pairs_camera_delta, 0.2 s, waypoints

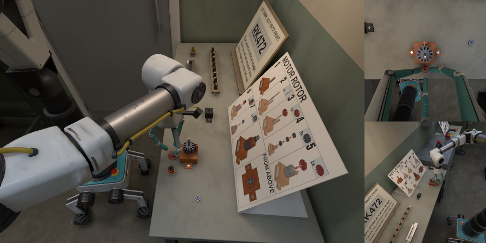R -34 89 671, 3 66 75, -55 64 -54, 25, tips 0 -18 199, 16 9 199, -16 10 200. Base. Camera 610, -3 -66 -75

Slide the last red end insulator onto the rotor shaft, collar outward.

position x=+0 y=+5 z=+6 grip=-1 thumb thumb_x=+0 thumb_y=+0 thumb_z=-1 index index_x=-1 index_y=+0 index_z=+0 middle middle_x=+0 middle_y=+0 middle_z=+0 | base forward=+0 left=+0 turn_left=+0.0
